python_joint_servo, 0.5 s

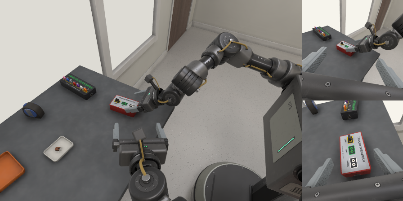R joints 109 -8 -105 71 -69 -30 -12, 715 46 913, 82 0 -57, 0 -100 0, 90. L joints 78 53 -31 97 -70 18 -105, 599 263 1072, 47 -82 -32, -88 -46 -12, 110. Torso joints 529. Camera 477 545 1524, 20 -65 -73, -94 -35 5
right.servo_j([1.908, -0.145, -1.838, 1.236, -1.199, -0.527, -0.208])
right.gripper.move(0.090)
left.servo_j([1.358, 0.927, -0.536, 1.700, -1.223, 0.308, -1.834])
left.gripper.move(0.110)
torso.move(0.529)

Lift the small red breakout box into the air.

right.servo_j([1.824, -0.164, -1.902, 1.104, -1.063, -0.534, -0.325])
